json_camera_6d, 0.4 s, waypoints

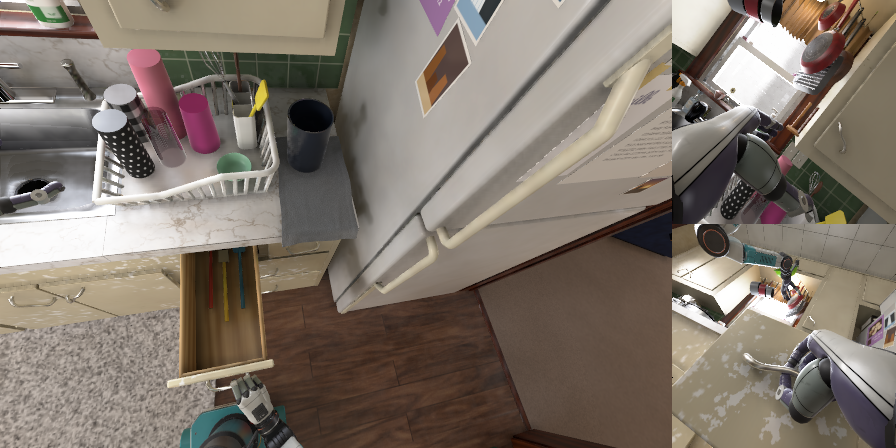R -289 432 848, -66 -54 52, -1 -68 -73, 0, tips 16 44 104, 20 52 102, 8 31 66, -8 29 64, -17 31 56. L -444 -87 421, 54 -67 51, 74 67 10, 93, tips 15 10 122, 21 -103 119, 4 -105 123, -13 -106 119, -28 -101 98. Camera 1064, 18 -43 -89
{"right": {"position": [-0.289, 0.432, 0.848], "rotation": [-0.755, 0.486, -0.440, -0.015, -0.684, -0.730], "gripper": 0.000, "thumb": [0.016, 0.044, 0.104], "index": [0.020, 0.052, 0.102], "middle": [0.008, 0.031, 0.066], "ring": [-0.008, 0.029, 0.064], "little": [-0.017, 0.031, 0.056]}, "left": {"position": [-0.444, -0.087, 0.421], "rotation": [0.411, -0.320, -0.854, 0.735, 0.670, 0.103], "gripper": 0.093, "thumb": [0.015, 0.010, 0.122], "index": [0.021, -0.103, 0.119], "middle": [0.004, -0.105, 0.123], "ring": [-0.013, -0.106, 0.119], "little": [-0.028, -0.101, 0.098]}}

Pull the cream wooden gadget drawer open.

{"right": {"position": [-0.287, 0.441, 0.845], "rotation": [-0.746, 0.494, -0.446, -0.015, -0.683, -0.730], "gripper": 0.000, "thumb": [0.022, 0.068, 0.082], "index": [0.025, 0.033, 0.084], "middle": [0.007, 0.032, 0.070], "ring": [-0.008, 0.029, 0.063], "little": [-0.016, 0.031, 0.057]}, "left": {"position": [-0.443, -0.087, 0.421], "rotation": [0.411, -0.320, -0.854, 0.736, 0.670, 0.103], "gripper": 0.093, "thumb": [0.015, 0.010, 0.122], "index": [0.021, -0.103, 0.119], "middle": [0.004, -0.105, 0.123], "ring": [-0.013, -0.106, 0.119], "little": [-0.028, -0.101, 0.098]}}
